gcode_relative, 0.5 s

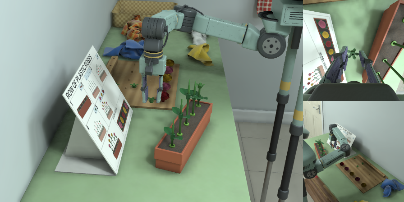R 675 322 134, 0 0 -100, -99 12 0, 33. Base. Camera 603 1711 806, 5 -89 -44, -100 -7 3

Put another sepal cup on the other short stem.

G91 G1 X-23.4 Y104.8 Z32.3 A-0.2 B0.0 C3.9 S0.0
